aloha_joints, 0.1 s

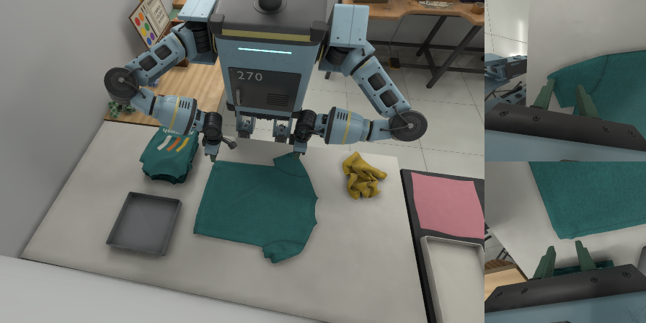R joints 100 35 -126 129 -114 68 10, 284 -176 878, 1 -9 -100, 100 -1 1, 38. L joints 73 47 -108 140 50 -81 9, 202 175 863, -1 -1 -100, 100 1 -1, 42. Torso joints 510. Base. Camera 801 77 1741, -50 -13 -86, -19 98 -3
[1.278, 0.828, -1.889, 2.448, 0.871, -1.410, 0.164, 0.38, 1.745, 0.615, -2.198, 2.247, -1.983, 1.189, 0.167, 0.35, 0.510, 0.000, 0.000, 0.000]

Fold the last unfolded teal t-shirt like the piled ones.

[1.274, 0.822, -1.890, 2.447, 0.866, -1.412, 0.169, 0.38, 1.739, 0.621, -2.199, 2.242, -1.989, 1.179, 0.160, 0.35, 0.510, 0.000, 0.000, 0.000]
